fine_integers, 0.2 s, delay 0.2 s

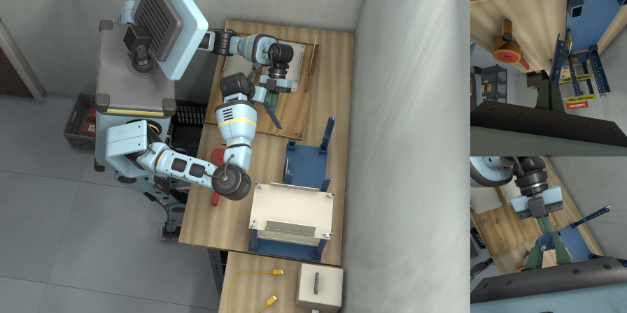R 441 -64 330, 48 28 -83, 81 -50 29, 22. L 477 -48 226, -23 -74 -63, 81 -50 30, 3. Base. Camera 298 -1035 1778, 2 46 -89, 100 -8 -2
44067,-6355,32981,25622,15639,9070,2183,47653,-4825,22567,21467,10112,-7600,253,0,0,0

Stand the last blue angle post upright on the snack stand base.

44051,-6341,32982,25656,15654,9068,0,47640,-4833,22581,21467,10112,-7600,1653,5,-20,-3
